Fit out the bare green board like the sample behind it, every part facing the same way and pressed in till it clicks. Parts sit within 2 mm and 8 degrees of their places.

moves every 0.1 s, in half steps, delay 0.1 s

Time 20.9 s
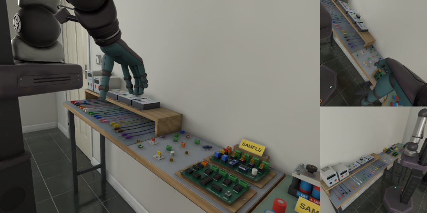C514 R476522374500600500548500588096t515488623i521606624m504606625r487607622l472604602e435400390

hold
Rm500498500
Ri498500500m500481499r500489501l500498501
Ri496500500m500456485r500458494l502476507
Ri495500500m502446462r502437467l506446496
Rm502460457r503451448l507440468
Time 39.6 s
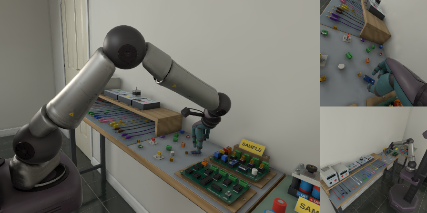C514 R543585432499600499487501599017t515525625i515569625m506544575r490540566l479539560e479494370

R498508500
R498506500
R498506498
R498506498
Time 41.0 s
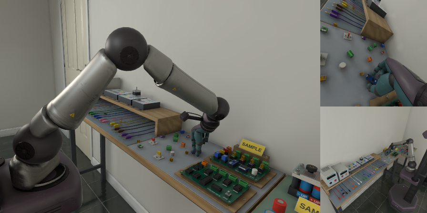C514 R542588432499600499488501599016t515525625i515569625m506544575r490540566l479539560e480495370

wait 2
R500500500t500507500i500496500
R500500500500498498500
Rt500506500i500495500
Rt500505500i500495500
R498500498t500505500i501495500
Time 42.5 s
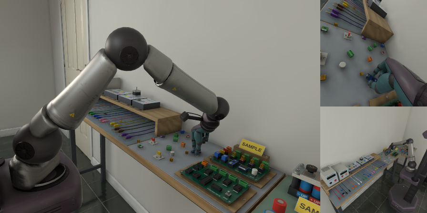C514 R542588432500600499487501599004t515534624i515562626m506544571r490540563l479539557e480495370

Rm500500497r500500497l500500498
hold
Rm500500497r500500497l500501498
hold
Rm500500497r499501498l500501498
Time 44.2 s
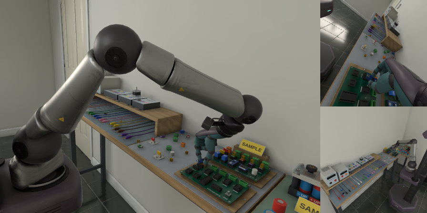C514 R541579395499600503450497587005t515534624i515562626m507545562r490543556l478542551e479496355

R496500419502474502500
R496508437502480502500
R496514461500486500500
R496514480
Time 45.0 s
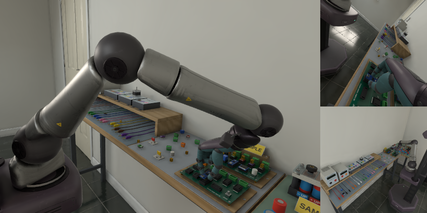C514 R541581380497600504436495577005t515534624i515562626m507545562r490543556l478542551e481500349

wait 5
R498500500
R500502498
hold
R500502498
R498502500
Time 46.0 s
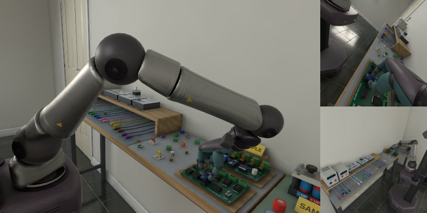C514 R541581380497600504436495577005t515534624i515562626m507545562r490543556l478542551e481501349

R498502500
R496502500
R496502500
R496502500500500500500
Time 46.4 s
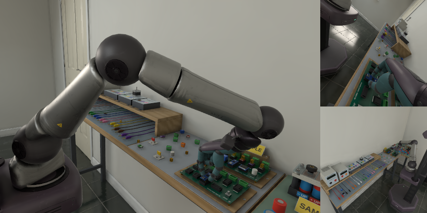C514 R541582380497600504436495577004t515534624i515563626m507545562r490543556l478542551e482501349

R498500500
hold
hold
hold
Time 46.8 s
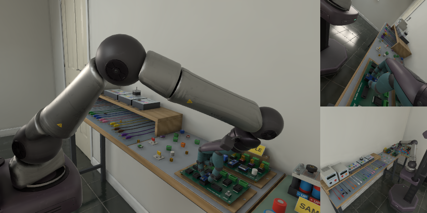C514 R541582380497600504436495577004t515534624i515562626m507545562r490543556l478542551e482501349

hold
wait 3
R498500498
R498502498
hold
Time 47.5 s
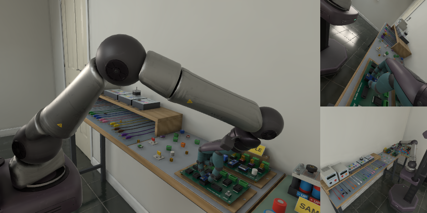C514 R541582380497600504436495577004t515534624i515562626m507545562r490543556l478542551e482501349

hold
R498500500
hold
hold
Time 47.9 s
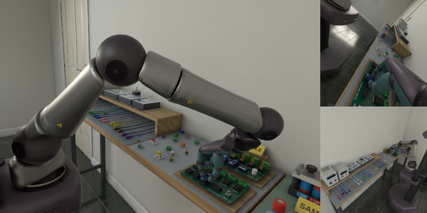C514 R541582379497600504436495577004t515535624i515563626m507545562r490543556l478542551e482501349

Rt502509498
hold
hold
hold
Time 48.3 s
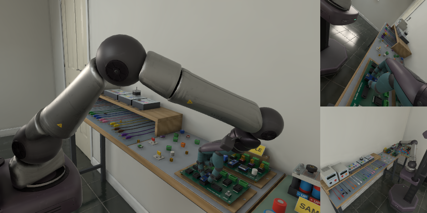C514 R541582379497600504436495577004t516534624i515563626m507545562r490543556l478542551e482501349

hold
hold
R498496500
R498494500
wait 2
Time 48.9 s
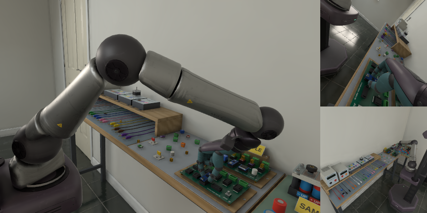C514 R541582379497600504436495577004t516534625i515563626m507545562r490543556l478542551e482501349

R498498502500502500500
R500498502498506502500
hold
R498500502
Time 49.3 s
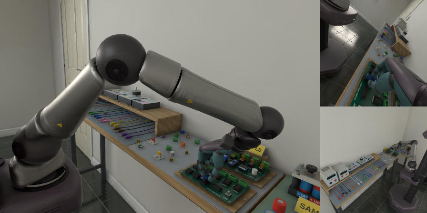C514 R541582380497600503438495578005t516534625i515562626m507545562r490543556l478542551e482501349

hold
R496504500
Rt500510497
hold
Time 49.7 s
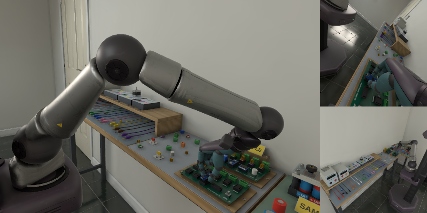C514 R541582380496600503438495578004t517534625i515562626m507545562r490543556l478542551e482501349

R498500500
R500500500
hold
R498502502
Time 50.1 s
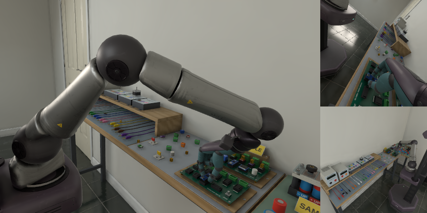C514 R541583380496600503438495578004t516534625i515562626m507545562r490543556l478542551e482501349

R496502500
hold
R496500498
hold
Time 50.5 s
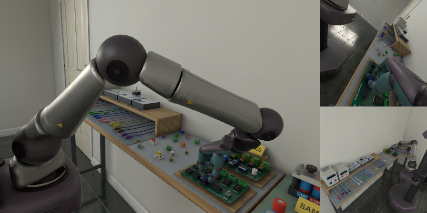C514 R541583380496600503438495578004t516534624i515562626m507545562r490543556l478542551e482501349

hold
R498502500
hold
R498504500
hold
hold
R498502500
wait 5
R498500500
R498498500
R498498498500492500500
R496498498500486502500
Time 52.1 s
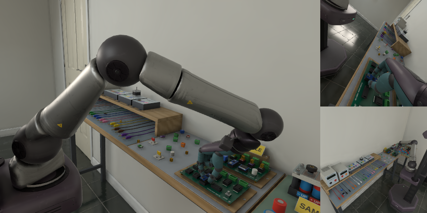C514 R541583380496600503438495578004t516535624i515562626m507545562r490543556l478542551e482501349

Rt500509497i502489496
hold
hold
R498500500
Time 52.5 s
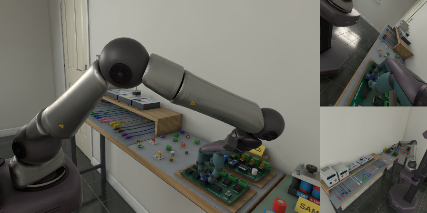C514 R541583380495600503433495574004t515534624i515562625m507545562r490543556l478542551e483502350

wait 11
R498500500
R498502500
hold
hold
R498502500
R498504500
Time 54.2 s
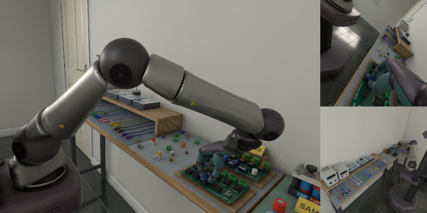C514 R541583380495600503433495574004t515534624i516562625m507545562r490543556l478542551e483502350

hold
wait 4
Rt502509497i501490497
hold
hold
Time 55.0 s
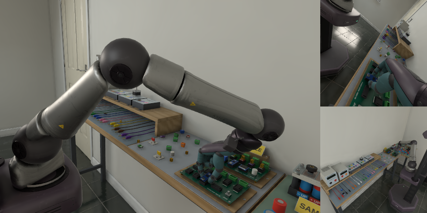C514 R541583380495600503433495574004t516534624i515562625m507545562r490543556l478542551e483503350

hold
hold
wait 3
R496500500
R496498500t501507498i501493498
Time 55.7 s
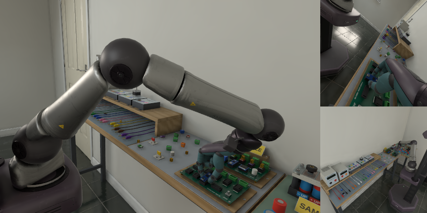C514 R541583380495600503433495574004t516534624i515562625m507545562r490543556l478542551e483503350

Rt500502500i500498500
Rt500499500i500501500
Rt500497500i500503500
hold
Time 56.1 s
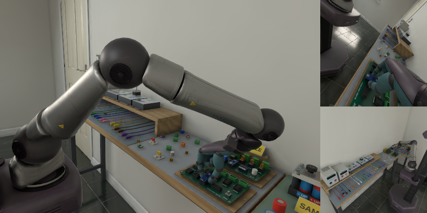C514 R541583380495600503433495574007t515533624i515563625m507545562r490543556l478542551e483502350

hold
Ri500499500
hold
R496498502
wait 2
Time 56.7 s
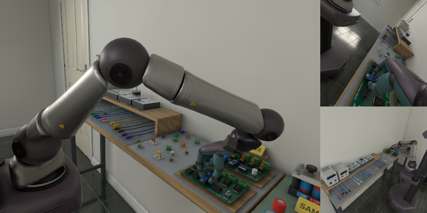C514 R541583380495600503433495574008t516531624i515564625m507545562r490543556l478542551e483502350

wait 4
R498484500
R498472500
R498464500t500498500m500500502r500499502l500499501
R498466500500504500500t499504500i500497500m500499512r500497510l501497509
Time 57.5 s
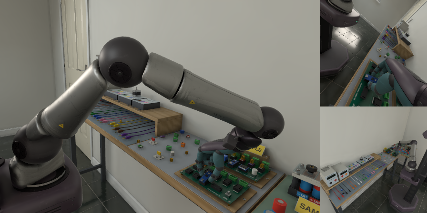C514 R541581380495600503433495574009t515531624i515564625m507545562r490543556l478542551e483502350

R498476502500514500500r500497510
R498488502498526500500t500504500i500496500
R498496500498542500500t500504500i500496500
R498498500496556500500t500504500i500496500
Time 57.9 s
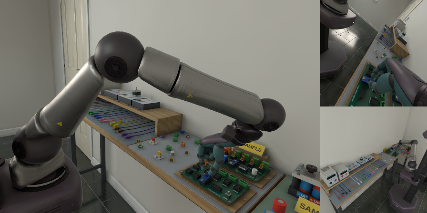C514 R541577380495600503439495579003t515534624i515561625m507544574r490540566l479539559e480499350

R498498500496564500500t500504500i500496500
R498498502494568497500t500504500i500496500
R500498502494568497500t500504500i500496500
R498498500494568499500t500504500i501495500
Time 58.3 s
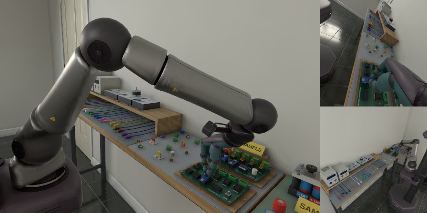C514 R541577380496600501471497596000t515539624i516556625m507544574r490540566l479539560e473493349

R498498500496568500500t500501500
R498498502496566500500t500505498i501494498m500500499r500500499l500500499
R500498500494566497500t501511496i502490496m500500497r500500497l500500497
R500498500494566497500t501509497i501492497l501500497
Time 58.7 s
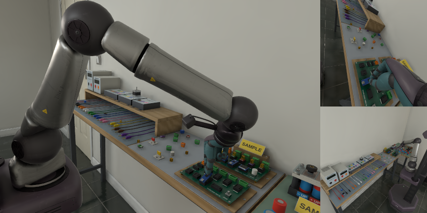C514 R541577380496600500512501599000t515541624i517552626m507544574r490540566l479539559e464486352

R500498500494566497500t500505499i500496499m500500497r500500497
R498498502496562500500t500504499m500500497r500500497l500500498
R498498502496556500500i501496499m500500497r500501498l500501498
R500498502496548500500
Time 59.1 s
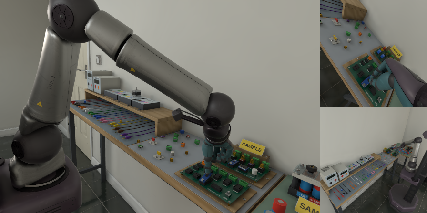C514 R541577380496600498550504587000t515542624i516553626m507544570r490540562l479539556e456481357

R500498500496540498500r500501499
R500498500496532498500
R498498500498522500500
R498500500498514500500t501504498
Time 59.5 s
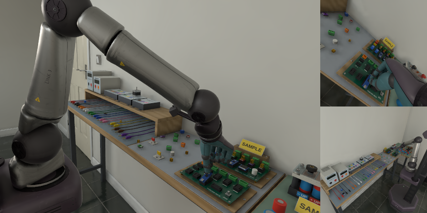C514 R541577380496600497571505570000t515541624i517553626m507544568r490541560l479540555e451478362

hold
hold
Rt500504499
hold
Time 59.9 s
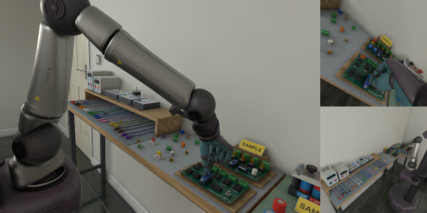C514 R541577380496600496575506566000t514541624i516553626m507544568r490541560l479540555e450477363

Rt500504499i500497499
hold
Ri501497499
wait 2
R496502498
R496506498t501503499
R496508498
R496508500
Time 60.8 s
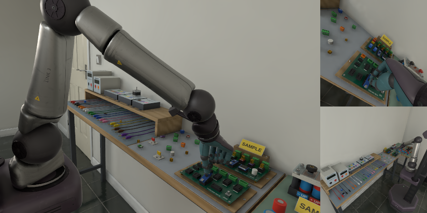C514 R541578380496600496575506566000t515541624i517553626m507544568r490541560l479540555e450477363

R498506500
R498504500
R498504500
hold
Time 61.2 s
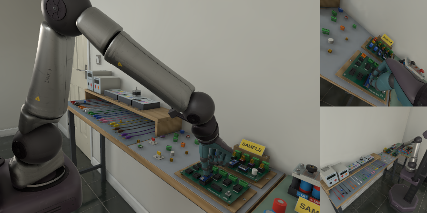C514 R541579380496600496575506566000t515541624i517553626m507544568r490541560l479540555e451478362

R498502500
R498502500
R498504500
R498504500
